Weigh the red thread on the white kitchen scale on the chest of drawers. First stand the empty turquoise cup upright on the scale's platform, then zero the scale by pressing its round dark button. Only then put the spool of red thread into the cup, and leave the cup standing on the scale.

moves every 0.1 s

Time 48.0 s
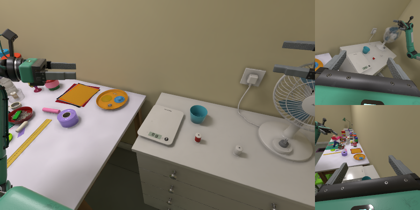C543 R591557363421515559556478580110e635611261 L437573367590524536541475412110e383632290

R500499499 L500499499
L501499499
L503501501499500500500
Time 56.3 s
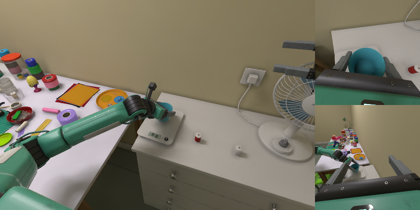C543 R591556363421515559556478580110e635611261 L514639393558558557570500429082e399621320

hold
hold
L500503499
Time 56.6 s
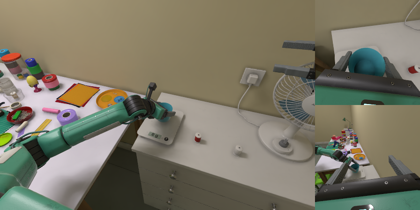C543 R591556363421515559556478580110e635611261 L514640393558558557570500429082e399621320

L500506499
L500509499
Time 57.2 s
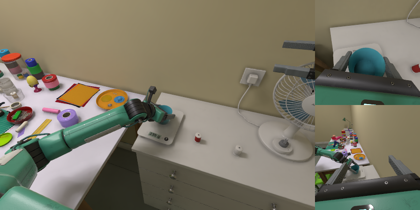C543 R591556363421515559556478580110e635611261 L514644393558558557570500429082e400623319

hold
hold
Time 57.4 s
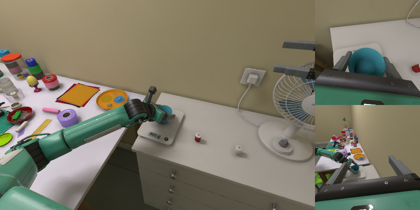C543 R591556363421515559556478580110e635611261 L514644393558558557570500429082e400623319

L500501500500500500528
hold
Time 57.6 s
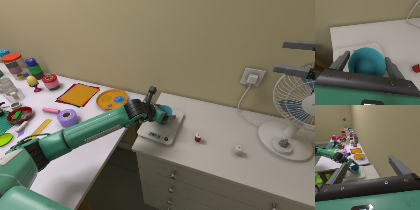C543 R591556363421515559556478580110e635611261 L514644393558558557570501428103e400623319

hold
hold
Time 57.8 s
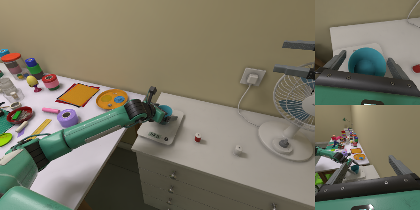C543 R591556363421515559556478580110e635611261 L514645393558558557570500428110e400623319

L497497496
L494494493e493494500
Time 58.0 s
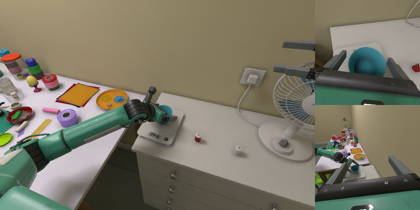C543 R591556363421515559556478580110e635611261 L514644393558558557570500428110e399623319

L488488487
L481481479499501500500
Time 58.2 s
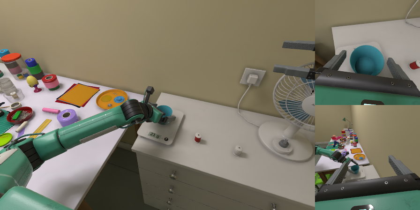C543 R591557363421515559556478580110e635611261 L511641389558558557570500428110e396621318

L479481470499502501500
L484485461498503502500
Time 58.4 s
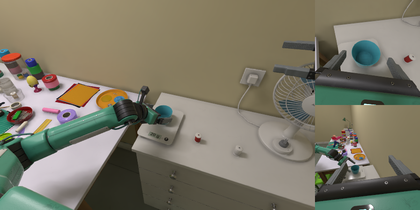C543 R591557363421515559556478580110e635611261 L507638385559558556569500428110e390618316

L495494457498504502460
L508504456497505503460
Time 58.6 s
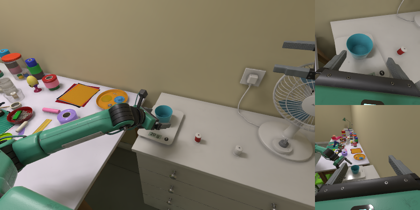C543 R591556363421515559556478580110e635611261 L506637374559561553567500425098e387617314

L516511461497505503460e506508499
L517511467498505502469
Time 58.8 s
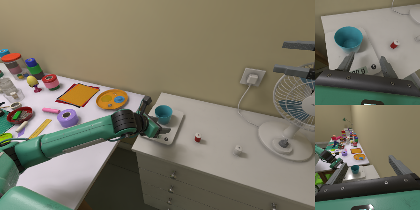C543 R591557363421515559556478580110e635611261 L510640366560563549564500423059e388619313

L513508475499504502500
L508506483
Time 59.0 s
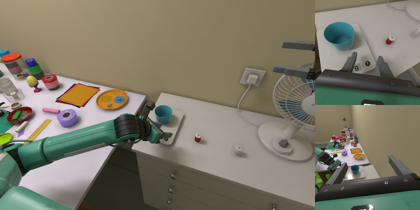C543 R591557363421515559556478580110e635611261 L512641361560564548562500421056e389620313

L504503491499501500500
L501501496
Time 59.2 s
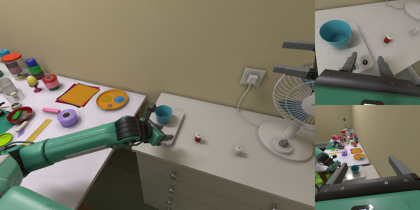C543 R591557363421515559556478580110e635611261 L513642360561564547561500421056e390621312

hold
hold
L500502500500500501460
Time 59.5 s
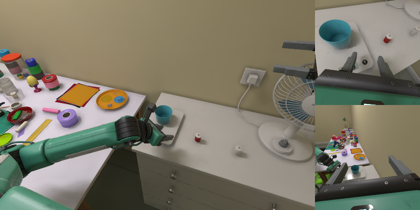C543 R591557363421515559556478580110e635611261 L513642360561564547561499421056e390621312

L501506501500500501460
L502512501500501500460
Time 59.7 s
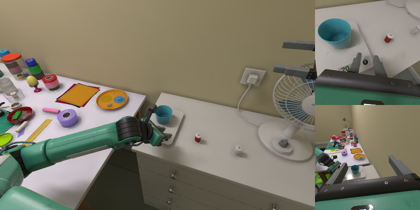C543 R591557363421515559556478580110e635611261 L513644360560565547561500421022e391622313

L502515501500501500468
L501514500
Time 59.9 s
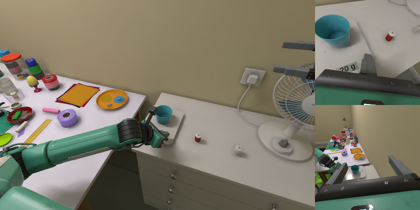C543 R591557363421515559556478580110e635611261 L513647361560565546561500421000e391623312

L501512500
L501511499
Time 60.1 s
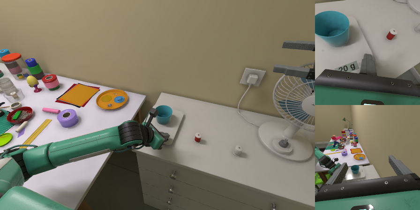C543 R591557363421515559556478580110e635611261 L514650361561565546561500420000e391624311

L500511499
L499509499
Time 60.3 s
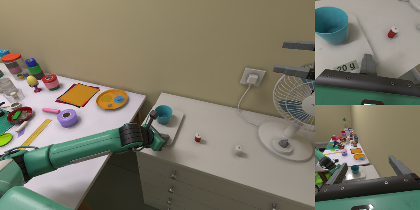C543 R591557363421515559556478580110e635611261 L514652361560565546561500420000e391625310

L499506500
hold
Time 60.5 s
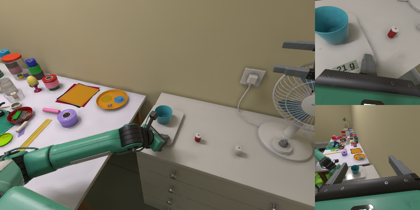C543 R591557363421515559556478580110e635611262 L514653361561564546561500420000e391625310

hold
hold
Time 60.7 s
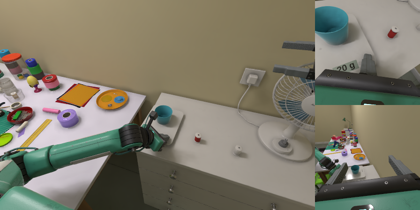C543 R591557363421515559556478580110e635611262 L514653361561564546561500420000e391625310

L499496499
L501487499499500501540
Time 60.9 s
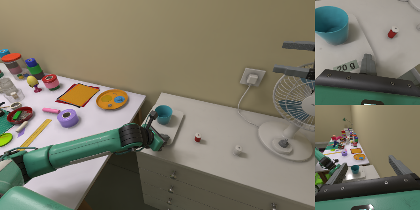C543 R591557363421515559556478580110e635611261 L514652361561565546561500420000e391625310

L508472499499502501540e509491518
L518463497499504502540e518490526
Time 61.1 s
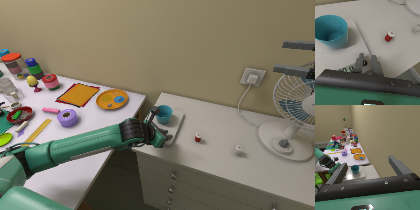C543 R591556363421515559556478580110e635611261 L516645361561566545559500419032e393623312

L532468494499507503531e532495529
L544479492498509504500e544500530
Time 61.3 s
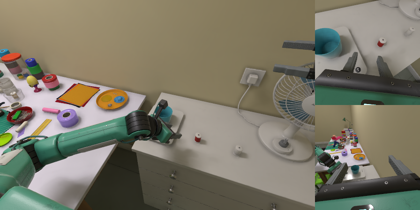C543 R591556363421515559556478580110e635611261 L524639359562568540555500416052e398622319

L544488493497510505500
L538492494498509504500
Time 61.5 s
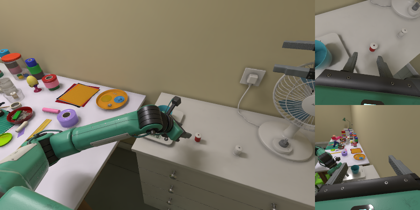C543 R591557363421515559556478580110e635611261 L533637358562571534548500412052e408622324

L526495495499506502500
L516497496499504501500
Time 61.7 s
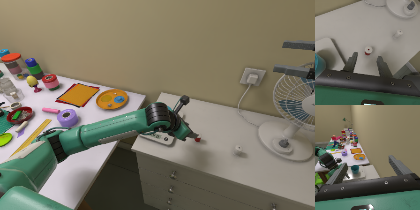C543 R591556363421515559556478580110e635611261 L538636357562572532545500411052e414622327

L506498498
hold
